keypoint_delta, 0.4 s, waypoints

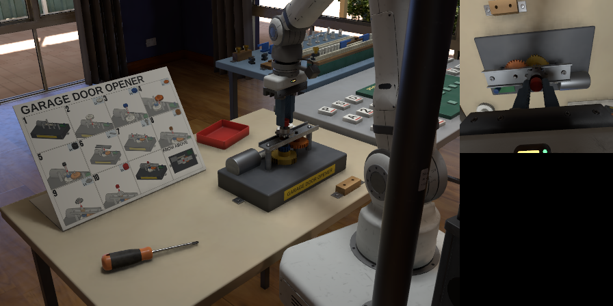R 125 478 1162, -1 100 0, -73 0 -68, 21. Base. Camera 645, -1 44 90, 100 3 0

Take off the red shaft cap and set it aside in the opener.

R493467480492501495506501508 B500500500
